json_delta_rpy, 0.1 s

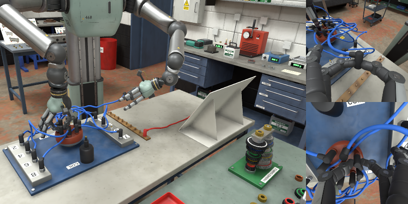R 495 -334 116, -3 -2 -100, 4 -100 2, 9, tips 0 -14 143, 23 79 144, 0 13 145, -23 78 145. L 459 -9 176, -52 -70 -49, -80 60 -1, 9, tips 0 17 129, 23 -79 145, 0 -10 132, -23 -89 140. Base. Camera 1455 -568 672, -74 53 -41, 56 82 6

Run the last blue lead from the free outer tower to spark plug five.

{"right": {"position": {"x": 0.2, "y": 0.1, "z": 0.4}, "grip": 0.00}, "left": {"grip": 0.00}}
